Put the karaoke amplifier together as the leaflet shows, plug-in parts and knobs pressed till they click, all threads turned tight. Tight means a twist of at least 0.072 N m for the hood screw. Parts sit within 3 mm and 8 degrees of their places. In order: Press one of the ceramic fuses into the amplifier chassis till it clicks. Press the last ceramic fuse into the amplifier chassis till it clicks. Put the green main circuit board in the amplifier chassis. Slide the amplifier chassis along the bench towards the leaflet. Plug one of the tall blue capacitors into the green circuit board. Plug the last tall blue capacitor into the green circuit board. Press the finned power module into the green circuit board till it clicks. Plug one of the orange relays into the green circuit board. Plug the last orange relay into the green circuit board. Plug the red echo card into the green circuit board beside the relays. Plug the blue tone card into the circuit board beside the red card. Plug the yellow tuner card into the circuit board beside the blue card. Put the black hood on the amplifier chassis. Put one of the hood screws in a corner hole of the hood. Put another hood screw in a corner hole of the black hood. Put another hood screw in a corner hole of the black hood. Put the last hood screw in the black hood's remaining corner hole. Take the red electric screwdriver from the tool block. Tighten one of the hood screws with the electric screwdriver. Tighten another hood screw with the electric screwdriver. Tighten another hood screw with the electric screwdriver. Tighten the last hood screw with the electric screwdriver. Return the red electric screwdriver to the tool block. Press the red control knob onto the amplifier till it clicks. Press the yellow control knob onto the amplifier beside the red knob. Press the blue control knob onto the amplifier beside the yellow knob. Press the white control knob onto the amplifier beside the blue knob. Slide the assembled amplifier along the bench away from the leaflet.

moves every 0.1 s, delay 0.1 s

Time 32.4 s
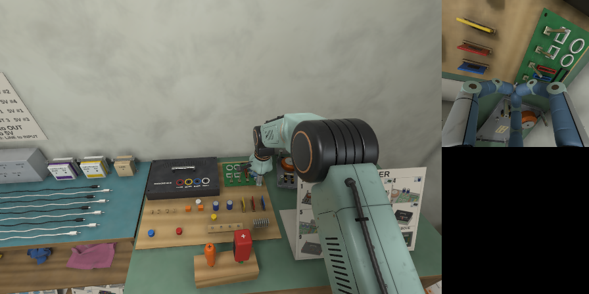C542 R546669400501599516513484598004t500488632i507506632m494505632e551560317

R560498516500503499500
R557500516500503499500
R549500514501503500500
R537500510
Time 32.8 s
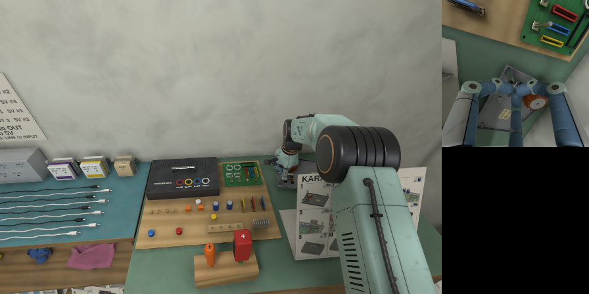C542 R571669407502599516517484597004t500488632i507506632m494505632e563566320

R525502507
R512513504500501499500
R504522501
R500525500
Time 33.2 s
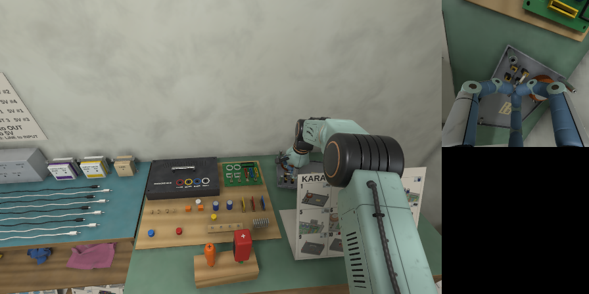C542 R578674409503599516518484597004t500488632i507506632m494505632e566572322

R499522500
R499513500
R500504500
R500500500
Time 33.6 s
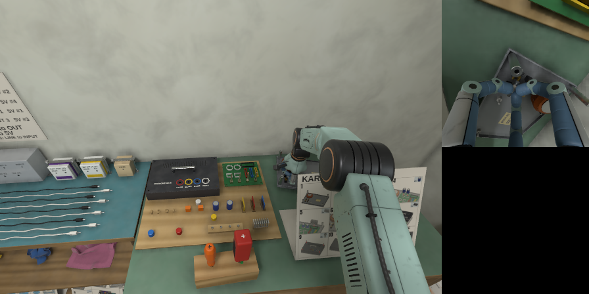C542 R578680409503599516518483597004t500488632i507506632m494505632e566576323

hold
R500501500
R500503500
R500506500501501501500
R500507501
